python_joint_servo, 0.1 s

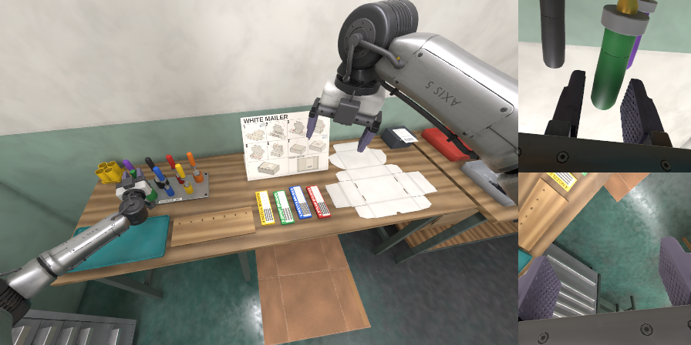R joints 110 5 -87 61 -75 103 -121, 582 19 491, 0 0 -100, 0 -100 0, 94. L joints -16 59 0 99 -40 -58 104, 447 669 178, 66 76 0, -76 66 -1, 36. Torso joints 394. Camera 230 33 740, 59 27 -76, 42 -91 0
right.servo_j([1.913, 0.085, -1.513, 1.070, -1.306, 1.805, -2.115])
right.gripper.move(0.094)
left.servo_j([-0.279, 1.034, -0.003, 1.729, -0.692, -1.008, 1.808])
left.gripper.move(0.036)
torso.move(0.394)

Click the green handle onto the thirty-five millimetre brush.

right.servo_j([1.913, 0.085, -1.513, 1.071, -1.306, 1.805, -2.114])
left.servo_j([-0.302, 1.035, 0.011, 1.759, -0.688, -1.026, 1.801])
left.gripper.move(0.039)
